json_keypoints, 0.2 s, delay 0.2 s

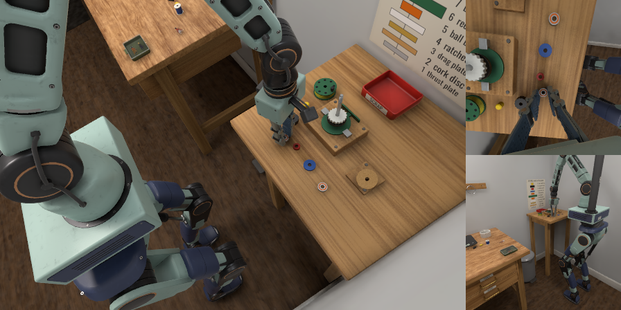R 437 -31 847, 0 0 -100, -93 -37 0, 21. Base. Camera 246 -355 1479, 8 48 -87, 85 -49 -19
{"arm": {"points": [437.7, -30.5, 966.6, 456.0, -23.2, 846.5, 418.4, -38.2, 846.7]}, "base": [0.0, 0.0, 0.000]}

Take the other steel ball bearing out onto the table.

{"arm": {"points": [437.2, -30.5, 962.8, 452.4, -24.6, 842.8, 421.9, -36.8, 842.8]}, "base": [-0.1, -0.1, 0.000]}
